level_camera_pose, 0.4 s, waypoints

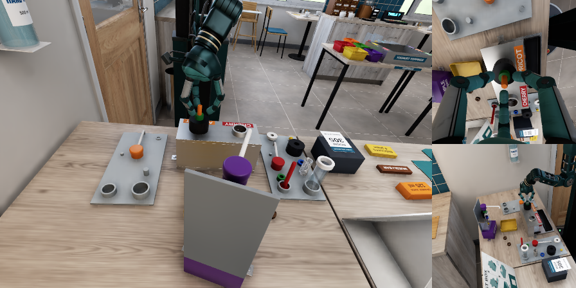R -16 306 540, 0 100 -1, 66 0 75, 38, tips 0 -28 153, 23 13 152, -24 14 152. Base. Camera 505, 6 62 78, 100 -10 0
R496576385500600499566500575038t500500500i500500500m500500500 B500500500

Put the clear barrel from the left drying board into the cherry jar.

R513572380500600500544500590057t500491500i508505500m492505500
